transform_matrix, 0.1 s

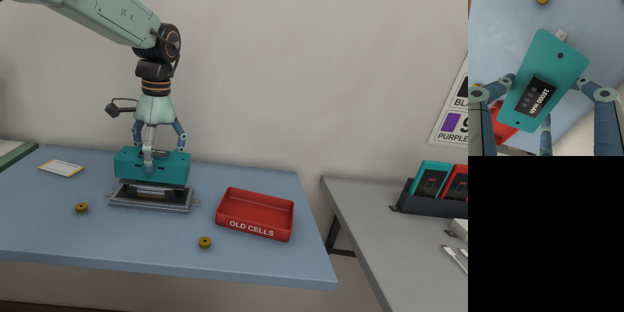R 555 -212 961, 0 0 -100, 100 -3 0, 85, tips 0 -60 146, 40 23 147, -40 23 147. Camera -53 -348 1275, 90 -7 -44, -2 -99 12
matrix: 0.028 1.000 0.001 0.555 1.000 -0.028 0.000 -0.212 0.000 0.001 -1.000 0.961; gripper: 0.085; thumb: 0.000 -0.060 0.146; index: 0.040 0.023 0.147; middle: -0.040 0.023 0.147

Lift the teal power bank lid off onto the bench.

matrix: 0.028 1.000 0.000 0.539 1.000 -0.028 0.000 -0.212 0.000 0.000 -1.000 0.975; gripper: 0.070; thumb: 0.000 -0.043 0.146; index: 0.034 0.012 0.145; middle: -0.034 0.011 0.145
